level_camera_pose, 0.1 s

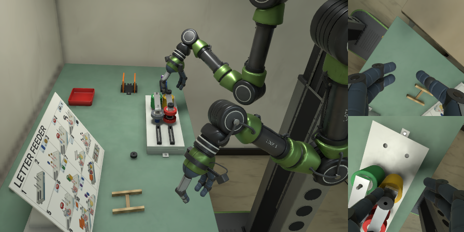R 51 638 1197, -1 100 0, 81 1 58, 67, tips 0 -46 145, 12 37 147, -12 38 147. L 105 595 527, 0 100 0, -78 0 -63, 34, tips 0 26 146, 12 -25 146, -12 -25 147. Base. Camera 773, 5 55 83, 100 -9 0
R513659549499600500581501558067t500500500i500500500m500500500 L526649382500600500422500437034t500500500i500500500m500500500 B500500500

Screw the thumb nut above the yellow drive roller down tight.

R518660550500600500582500558056t500511500
